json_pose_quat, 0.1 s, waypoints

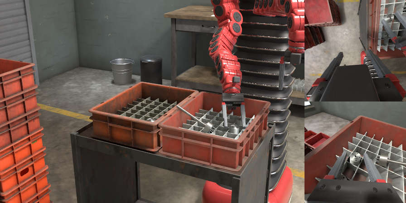R 749 125 878, 77 36 -53, 42 -91 0, 54. L 646 301 1017, 0 0 -100, 0 -100 0, 80. Camera 2068 532 1493, -81 -46 -36, -49 87 -2
{"right": {"position": [0.749, 0.125, 0.878], "rotation": [0.106, -0.853, -0.189, -0.474], "gripper": 0.054}, "left": {"position": [0.646, 0.301, 1.017], "rotation": [0.000, -1.000, 0.000, 0.000], "gripper": 0.080}}

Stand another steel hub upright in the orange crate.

{"right": {"position": [0.749, 0.125, 0.872], "rotation": [0.102, -0.853, -0.187, -0.476], "gripper": 0.020}, "left": {"position": [0.645, 0.302, 1.017]}}
